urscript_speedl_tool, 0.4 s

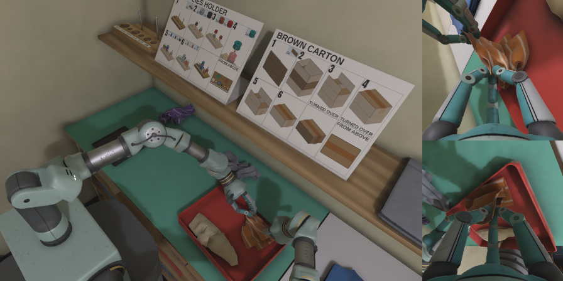R 282 940 462, -14 92 37, -44 27 -85, 0, tips 0 -10 148, 5 4 148, -5 5 147. L 217 948 546, 62 61 -50, -78 40 -49, 0, tips 0 8 148, 3 -7 147, -8 -5 148. Base. Camera 1043, 4 71 70, 100 -6 0

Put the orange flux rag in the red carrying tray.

speedl(in_tool([-0.001, 0.003, 0.002, 0.00, 0.00, 0.00]), a=5) # right
rq_move(183) # right
set_thumb([0.000, 0.000, 0.000]) # right
set_index([0.000, 0.000, 0.000]) # right
set_middle([0.000, 0.000, 0.000]) # right
speedl(in_tool([-0.001, 0.005, 0.000, 0.00, -0.01, 0.03]), a=5) # left
rq_move(181) # left
set_thumb([0.000, 0.000, 0.000]) # left
set_index([0.000, 0.000, 0.000]) # left
set_middle([0.000, 0.000, 0.000]) # left
set_base([0.000, 0.000, 0.000])
